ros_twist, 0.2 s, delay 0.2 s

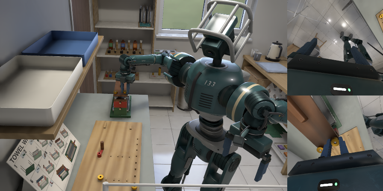R 221 -513 196, 0 -1 -100, -64 77 0, 24. L 298 388 370, 0 0 -100, 0 -100 0, 110. Base. Camera 864 690 887, -48 -74 -47, -85 53 4

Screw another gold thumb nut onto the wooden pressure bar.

right_twist: {linear: {x: 0.002, y: 0.000, z: 0.000}, angular: {x: 0.00, y: 0.00, z: -0.10}}
right_gripper: {position: 0.000}
left_twist: {linear: {x: 0.000, y: 0.000, z: 0.000}, angular: {x: 0.00, y: 0.00, z: 0.00}}
left_gripper: {position: 0.110}
cmd_vel: {linear: {x: 0.000, y: 0.000}, angular: {z: 0.00}}
